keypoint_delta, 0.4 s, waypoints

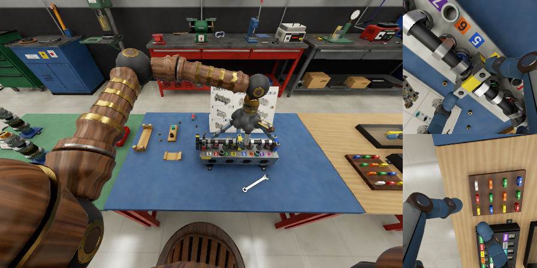R 860 435 240, 0 100 0, 79 0 61, 39, tips 0 -29 179, 145 0 158, 0 29 178, -140 0 163. L 195 525 438, 0 100 0, -2 0 -100, 67, tips 0 45 179, 146 0 158, 0 -42 178, -139 0 163. Base. Head 10 48. Camera 693, 0 75 66, 100 0 0

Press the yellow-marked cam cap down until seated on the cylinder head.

R500500500504500502496500497t500500500i500500500m500500500r494500494 L500501495500501506500500497t500498499i500500500m500500500r493500494 B500500501
